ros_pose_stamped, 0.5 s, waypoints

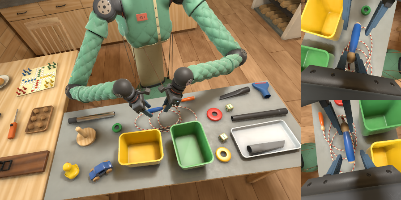R 686 -174 175, 18 44 -88, 98 -11 14, 55. L 696 -88 171, 7 -48 -87, -98 11 -14, 23. Camera 1161 -207 915, -59 6 -81, 27 96 -12
right_pose: {position: {x: 0.6862, y: -0.1737, z: 0.1746}, orientation: {x: -0.713, y: -0.658, z: -0.219, w: 0.104}}
right_gripper: {position: 0.0551}
left_pose: {position: {x: 0.6964, y: -0.0881, z: 0.1708}, orientation: {x: 0.634, y: -0.732, z: 0.212, w: 0.133}}
left_gripper: {position: 0.0231}

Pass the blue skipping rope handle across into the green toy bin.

right_pose: {position: {x: 0.6577, y: -0.2324, z: 0.2340}, orientation: {x: -0.776, y: -0.590, z: -0.221, w: 0.021}}
left_pose: {position: {x: 0.7065, y: -0.0772, z: 0.1760}, orientation: {x: 0.681, y: -0.688, z: 0.217, w: 0.127}}
left_gripper: {position: 0.0000}
